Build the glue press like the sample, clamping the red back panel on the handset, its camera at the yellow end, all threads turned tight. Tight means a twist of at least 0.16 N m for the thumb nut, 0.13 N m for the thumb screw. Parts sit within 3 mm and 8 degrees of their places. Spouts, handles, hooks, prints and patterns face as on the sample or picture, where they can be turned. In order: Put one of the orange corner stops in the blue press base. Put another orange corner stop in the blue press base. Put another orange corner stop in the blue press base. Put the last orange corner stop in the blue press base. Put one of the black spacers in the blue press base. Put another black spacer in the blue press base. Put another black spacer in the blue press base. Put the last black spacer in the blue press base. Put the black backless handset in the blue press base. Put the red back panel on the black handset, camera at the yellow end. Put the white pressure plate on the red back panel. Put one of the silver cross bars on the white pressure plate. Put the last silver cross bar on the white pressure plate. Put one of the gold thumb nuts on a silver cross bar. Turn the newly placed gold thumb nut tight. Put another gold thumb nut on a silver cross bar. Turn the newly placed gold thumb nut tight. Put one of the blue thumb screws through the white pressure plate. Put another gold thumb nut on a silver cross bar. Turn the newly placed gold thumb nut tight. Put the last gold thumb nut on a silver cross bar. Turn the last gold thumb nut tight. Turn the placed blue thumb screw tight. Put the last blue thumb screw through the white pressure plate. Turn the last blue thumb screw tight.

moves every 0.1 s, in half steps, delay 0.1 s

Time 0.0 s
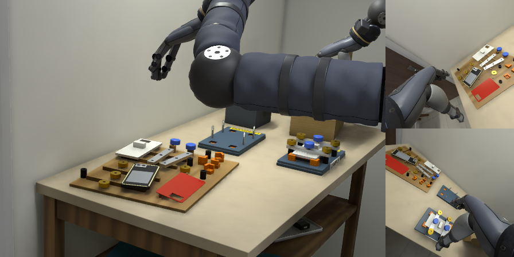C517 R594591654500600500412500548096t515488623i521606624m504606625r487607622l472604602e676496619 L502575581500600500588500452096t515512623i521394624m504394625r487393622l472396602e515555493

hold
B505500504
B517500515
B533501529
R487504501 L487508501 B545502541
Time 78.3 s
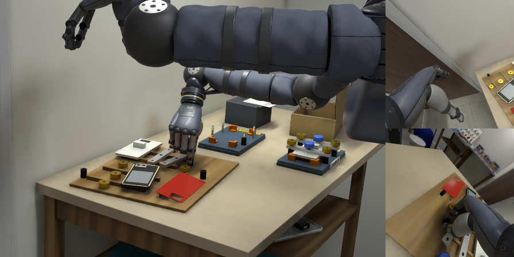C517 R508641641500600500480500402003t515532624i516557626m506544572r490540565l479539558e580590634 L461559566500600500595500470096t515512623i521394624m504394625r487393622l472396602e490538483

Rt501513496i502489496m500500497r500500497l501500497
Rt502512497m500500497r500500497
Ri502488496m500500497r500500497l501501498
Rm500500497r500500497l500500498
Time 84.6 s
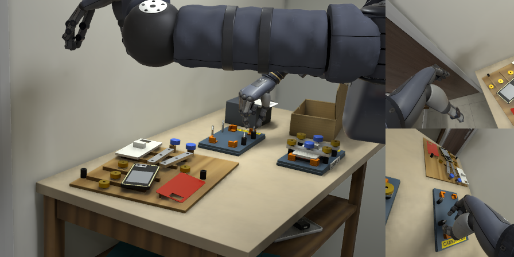C517 R552629700498600501413499451013t515526624i515568625m507542572r490541565l479539559e615580647 L460559567500600500595500470096t515512623i521394624m504394625r487393622l472396602e490538483

R461470411500520500500m500501502r500499501
R457486404497520499500
R455494403497520499500
R455498403500520500500
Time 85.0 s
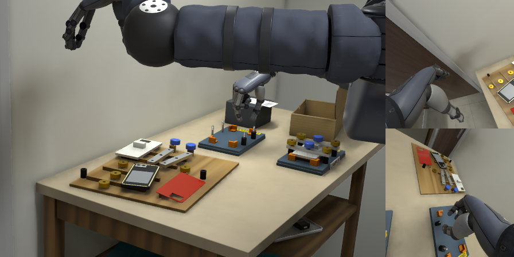C517 R544623681499600501407499464014t515526624i515567625m507543574r490540566l479539560e623588639 L461558566500600500595500470096t515512623i521394624m504394625r487393622l472396602e490538483

R455500403500520500500
R455498403498520501500
R457500401498520501500
R455500403498520501500
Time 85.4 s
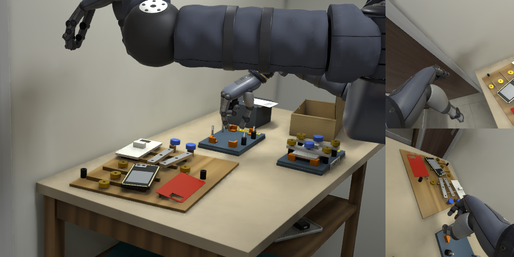C517 R534623659499600501402499479014t515526624i515567625m507543574r490540566l479539560e625596631 L461558566500600500595500470096t515512623i521394624m504394625r487393622l472396602e490538483

R455500403499520498500e480536463
R455502403499520498500
R455506403500522500500
R459514408498520501500
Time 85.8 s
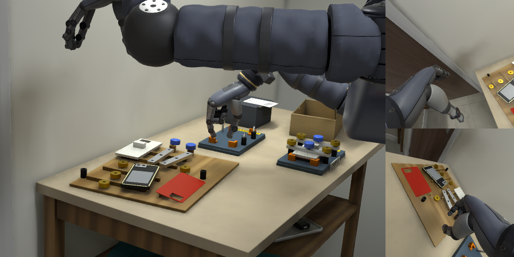C517 R525624638500600501400500494014t515526624i515567625m507543574r490540566l479539560e620603623 L461558566500600500595500470096t515512623i521394624m504394625r487393622l472396602e490538483

R462522413498518501500
R471530433500516500500
R481532460500510500500
R492530481500506500500
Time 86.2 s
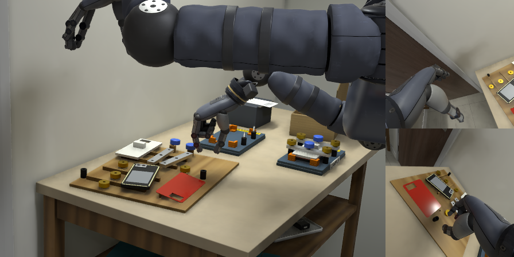C517 R517629621500600500400500507014t515526624i515567625m507543574r490540566l479539560e615609614 L461558566500600500595500470096t515512623i521394624m504394625r487393622l472396602e490538483

R496522491500504500500
R499512496
hold
R500502500
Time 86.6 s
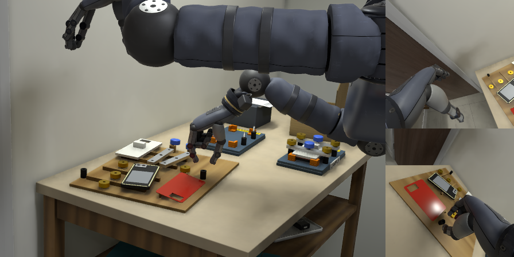C517 R516633620500600500400500510014t515526624i515567625m507543574r490540566l479539560e615610612 L461558566500600500595500470096t515512623i521394624m504394625r487393622l472396602e490538483

hold
R500500500
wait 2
R500508500
R500516500
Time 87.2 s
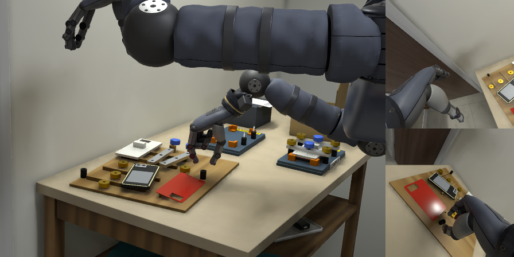C517 R516633620500600500400500509014t515526624i515567625m507543574r490540566l479539560e615610612 L461558566500600500595500470096t515512623i521394624m504394625r487393622l472396602e490538483

R500520500e503506486
R500520500e503506486
R500520500e505502492
R500520500
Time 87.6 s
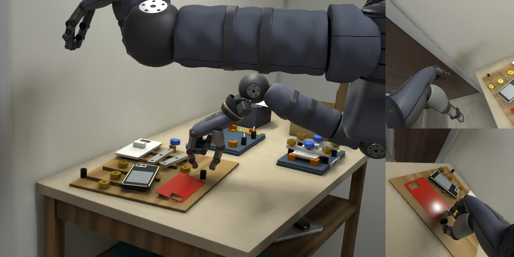C517 R516637620500600500400500509014t515526624i515567625m507543574r490540566l479539560e616611610 L461559566500600500595500470096t515512623i521394624m504394625r487393622l472396602e490538483

R500514500
R500510500
hold
hold
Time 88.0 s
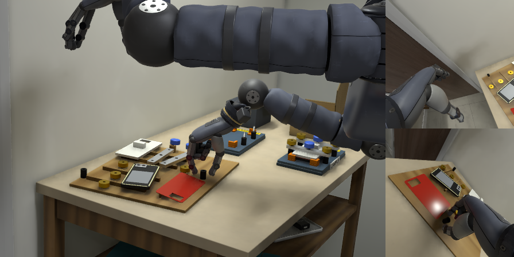C517 R516640620500600500400500509014t515526624i515567625m507543574r490540566l479539560e617611609 L461558566500600500595500470096t515512623i521394624m504394625r487393622l472396602e490538483

hold
Rt500504500i500495500
hold
Rt500504500i501495500
Rt500504500i501495500
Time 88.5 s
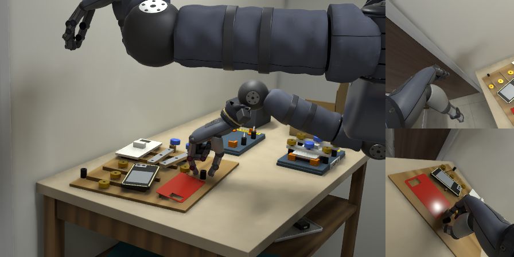C517 R516640620500600500400500509008t515530624i515563625m507543574r490540566l479539560e617611609 L461558566500600500595500470096t515512623i521394624m504394625r487393622l472396602e490538483

Ri501495500
Rt500503500i500495500
Rt500501500
Rt500503499i500496499
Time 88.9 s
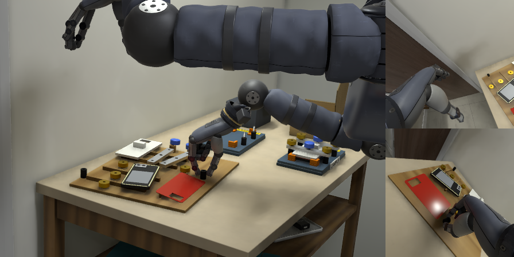C517 R516640620500600500400500509004t515532624i516559626m507543574r490540566l479539560e617611609 L461558566500600500595500470096t515512623i521394624m504394625r487393622l472396602e490538483

Rt500508498i501493497m500500497r500500497l500500498
Rt501512497i502490496l501500497
Rm500500497r500500497
Rt501511497i502490497m500500497r500500497l501501497
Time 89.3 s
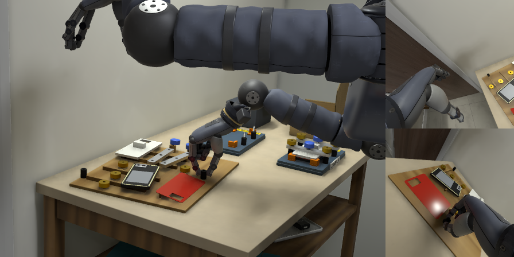C517 R516640620500600500400500509002t515534624i516558625m507543572r490540564l479539557e617611609 L461558566500600500595500470096t515512623i521394624m504394625r487393622l472396602e490538483

Rm500500497r500500497
Ri501489496m500500497r500500497l500500498
Rm500500497r500500497l500500498
R501482502
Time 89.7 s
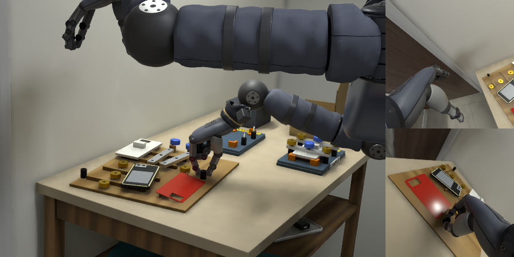C517 R516640620500600500400500509002t515534624i516558625m507544568r490540560l479540555e617611609 L461558566500600500595500470096t515512623i521394624m504394625r487393622l472396602e490538483

R502452506m500500497r500501497l500501498
R504432524
R508426549m500500497l500501498
R513436575m500501498r499501499
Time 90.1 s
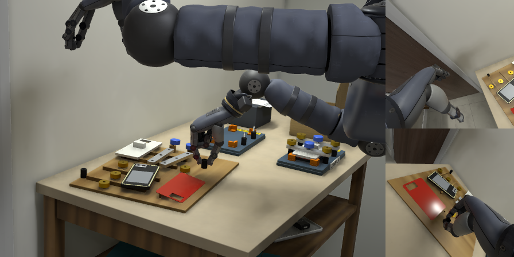C517 R517630623500600500400500509002t515534624i516557625m507544565r491541557l479541552e615608615 L461558566500600500595500470096t515512623i521394624m504394625r487393622l472396602e490538483

R515456593
R517474603e502474544
R518488608m500501499r500502499
R518496608500502500500
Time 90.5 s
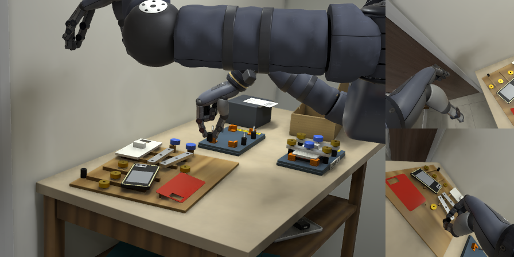C517 R520621644500600500400500509002t515534624i516557625m507545563r490542556l478541551e615602626 L461559566500600500595500470096t515512623i521394624m504394625r487393622l472396602e490538483

R517498606
R520500607
R520500607
R520500607
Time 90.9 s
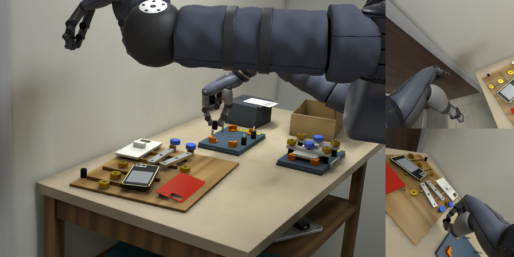C517 R524621667500600500401500510003t515534624i516557625m507546563r490543556l478541551e615596634 L461558566500600500595500470096t515512623i521394624m504394625r487393622l472396602e490538483

R518500608
R517500606
R517502606
R517508603
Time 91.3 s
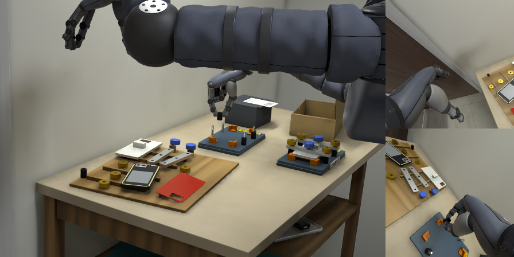C517 R528621691500600500400500510003t515534624i516557625m507546563r490543556l478541551e609588642 L461558566500600500595500470096t515512623i521394624m504394625r487393622l472396602e490538483

R519514598
R515520578
R510526551
R506524527
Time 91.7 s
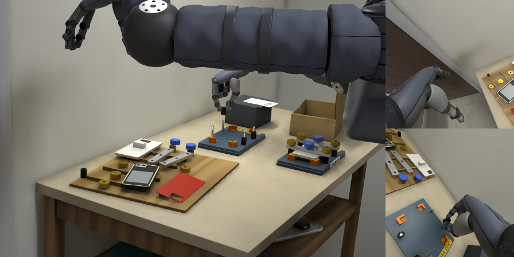C517 R531625710500600499400500510003t515534624i516557625m507546563r490543556l478541551e601580647 L461559567500600500595500470096t515512623i521394624m504394625r487393622l472396602e490538483

R503518515
R502512506
R499504503
hold
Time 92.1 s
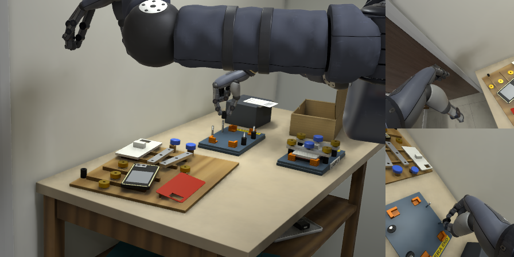C517 R532628713500600500401500510003t515534624i516557625m507546563r490543556l478541551e599579648 L461558566500600500595500470096t515512623i521394624m504394625r487393622l472396602e490538483

hold
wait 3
R500500500
R500502500
R499506498
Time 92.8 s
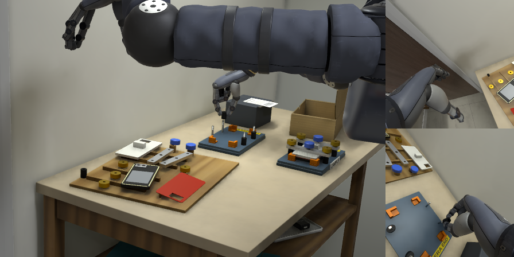C517 R532628713500600500401500510003t515534624i516557625m507546563r490543556l478541551e598579648 L461558566500600500595500470096t515512623i521394624m504394625r487393622l472396602e490538483

R499508498
R500510500
R500514500
R500518500
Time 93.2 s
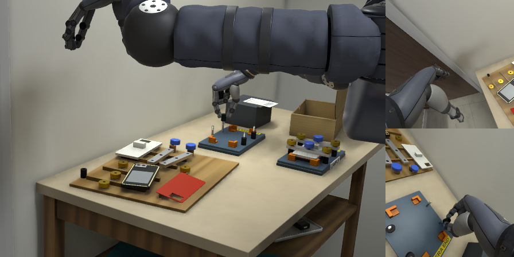C517 R532631713500600500401500510003t515534624i516557625m507546563r490543556l478541551e598580647 L461558566500600500595500470096t515512623i521394624m504394625r487393622l472396602e490538483

R500522500
R500524500
R499524498
R499522498
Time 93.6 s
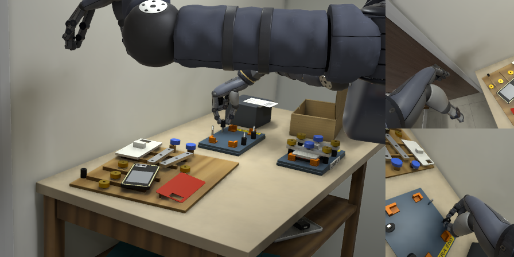C517 R531636713500600500401500510003t515534624i516557625m507546563r490543556l478541551e596580647 L461558566500600500595500470096t515512623i521394624m504394625r487393622l472396602e490538483

R500518500t501512496i501490497
R501512502
R500506500
hold
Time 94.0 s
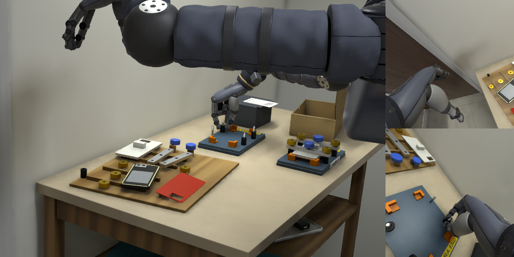C517 R531639713500600500401500510002t515534624i516558626m507545562r490543556l478541551e595581647 L461558566500600500595500470096t515512623i521394624m504394625r487393622l472396602e490538483

hold
Rt501505498i501494498
Rt500499500i500499500
Rt500499500i500502500
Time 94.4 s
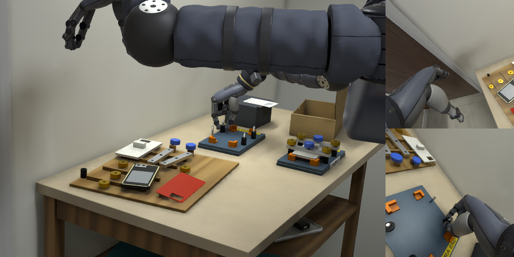C517 R531639713500600500401500510004t515533624i516558626m507545562r490543556l478541551e595581646 L461558566500600500595500470096t515512623i521394624m504394625r487393622l472396602e490538483

Rt500498500i500503500
Rt500497500i499504500
Rt500493500i499508500m500500502r500499502l500499502
Rt500495500i499506500m500497504r500497503l501497503
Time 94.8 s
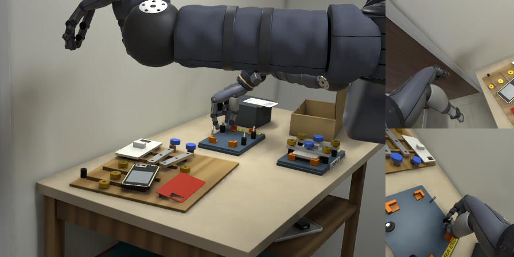C517 R531639713500600500401500510010t515529624i515563626m507545563r490543556l478541551e595581646 L461558566500600500595500470096t515512623i521394624m504394625r487393622l472396602e490538483

Rm500497506r500499505l500498505
Rm499499505r500499503
Rm499500504r500501505l500500502
R502482499l501500502
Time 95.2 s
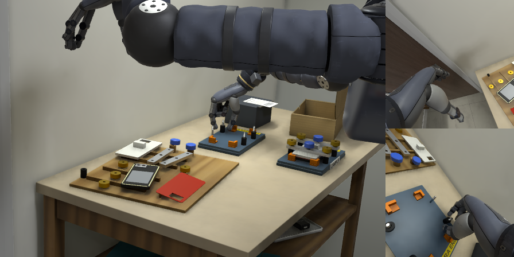C517 R531639713500600500401500510014t515526624i515568626m506543569r490541561l478539556e595581646 L461558566500600500595500470096t515512623i521394624m504394625r487393622l472396602e490538483

R502452499m500500502
R486440483500498500500m500500502r500500502l501500502
R459452452500496500500m500500502l500500502
R440474427500496500500m500500502r500499501
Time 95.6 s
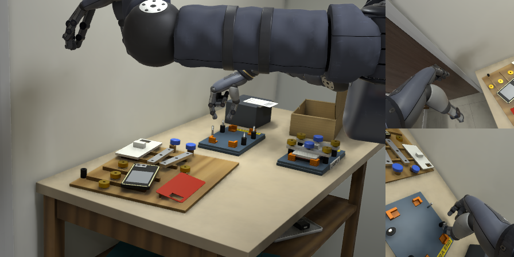C517 R528629709500600500400500509014t515526624i515568626m506542571r490542565l479539558e598582646 L461558567500600500595500470096t515512623i521394624m504394625r487393622l472396602e490538483

R432488418498496501500m500500502r500499501
R428496416498494501500m500501502
R428498416500494500500
R428500416500496500500
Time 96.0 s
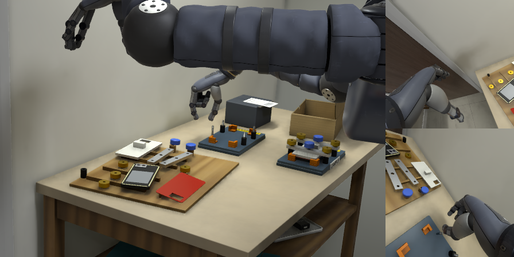C517 R512627690500600500400500505014t515526624i515568626m506543573r490541566l478539559e596588641 L461559566500600500595500470096t515512623i521394624m504394625r487393622l472396602e490538483

R428500416500496500500m500501501e464524471
R428498416500494500500e459522470
R429498417498494501500
R431500416498496501500
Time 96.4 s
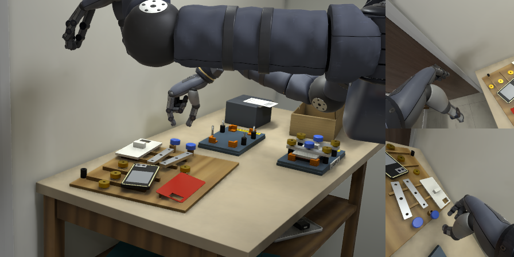C517 R497627672500600500400500501014t515526624i515568626m506544574r490541566l478539559e588593635 L461559566500600500595500470096t515512623i521394624m504394625r487393622l472396602e490538483

R430500414500496500500
R430500414500494500500
R429498417500494500500
R429500417500496500500
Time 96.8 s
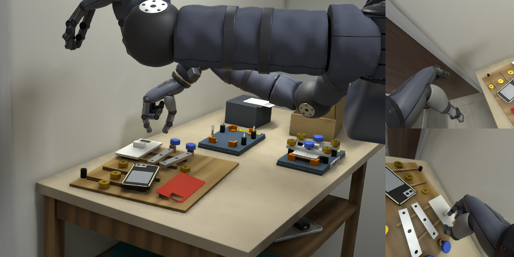C517 R481627654500600500400500498014t515526624i515568626m506544574r490541566l478539559e577594628 L461558566500600500595500470096t515512623i521394624m504394625r487393622l472396602e490538483

R430500414500496500500
R430500414500494500500
R431498416
R431500416501496502500
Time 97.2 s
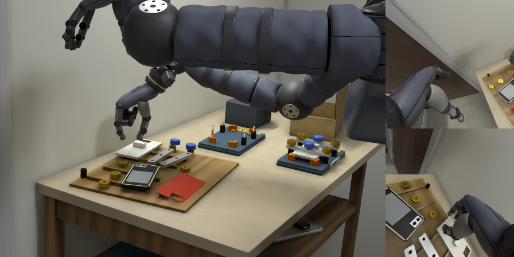C517 R466627635501600500400501494014t515526624i515568626m506544574r490541566l478539559e565593620 L461558566500600500595500470096t515512623i521394624m504394625r487393622l472396602e490538483

R431502416501494502500
R430506419498494501500
R434510421498496501500
R447516437500496500500
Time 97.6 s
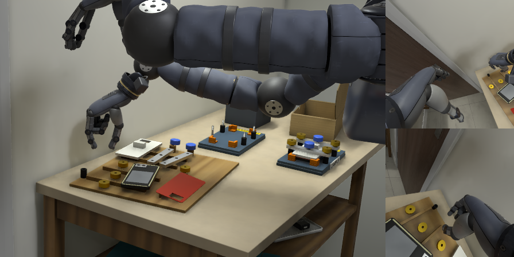C517 R451628617500600499400500490014t515526624i515568626m506544574r490541566l478539559e552589610 L461558566500600500595500470096t515512623i521394624m504394625r487393622l472396602e490538483

R465520458
R480520477
R490516488
R496508493
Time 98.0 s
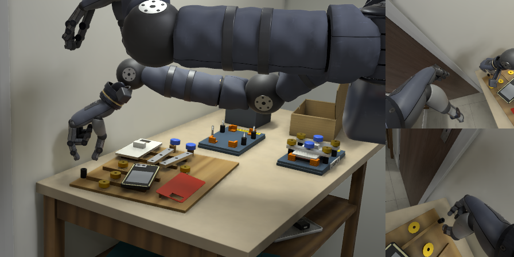C517 R445633611501600500401501489014t515526624i515568626m506544574r490541566l478539559e547586605 L461558566500600500595500470096t515512623i521394624m504394625r487393622l472396602e490538483

R498502497
hold
R500500500
hold
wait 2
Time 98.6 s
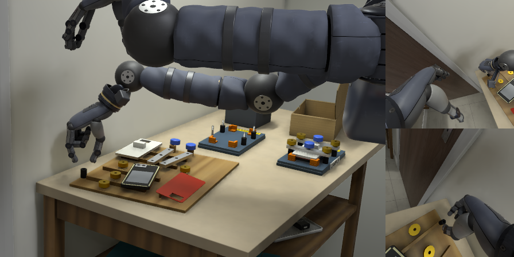C517 R445633610500600500401500489014t515526624i515568626m506544574r490541566l478539559e547586605 L461558566500600500595500470096t515512623i521394624m504394625r487393622l472396602e490538483

R501508502
R501516502
R500520500
R498520501
R498520501501498502500
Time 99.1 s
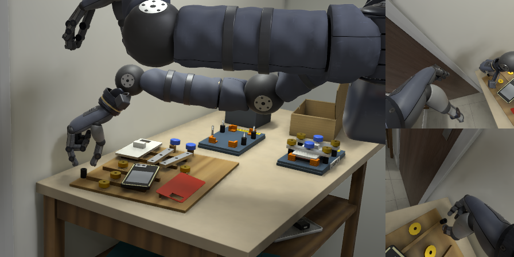C517 R445636611500600500401500489014t515526624i515568626m506544574r490541566l478539559e547586604 L461558566500600500595500470096t515512623i521394624m504394625r487393622l472396602e490538483

R500518500
R502514499500500500500
R500508500
R500504500
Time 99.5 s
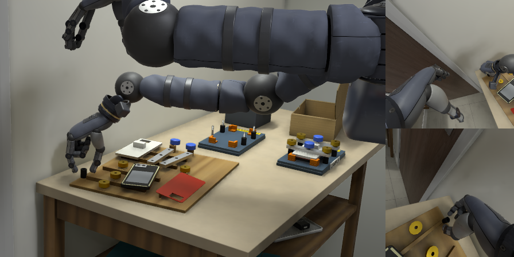C517 R445640611500600500401500489014t515526624i515568626m506544574r490541566l478539559e547587604 L461558566500600500595500470096t515512623i521394624m504394625r487393622l472396602e490538483

hold
hold
Rt500504501i501493500
hold
Rt500505500i501493500
